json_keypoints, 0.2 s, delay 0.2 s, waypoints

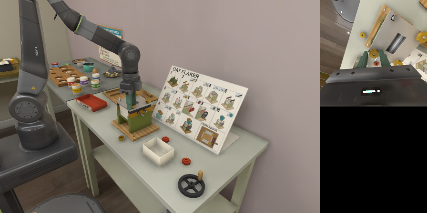R 406 -202 1022, 0 0 -100, 84 54 0, 34. Base. Camera -20 -872 1431, 59 66 -47, 76 -65 2
{"arm": {"points": [406.6, -202.6, 1141.9, 383.8, -216.9, 1021.9, 429.1, -187.9, 1021.9]}, "base": [0.0, 0.0, 0.000]}

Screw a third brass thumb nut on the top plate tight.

{"arm": {"points": [405.8, -201.4, 1141.3, 387.7, -210.6, 1021.3, 424.6, -193.2, 1021.3]}}
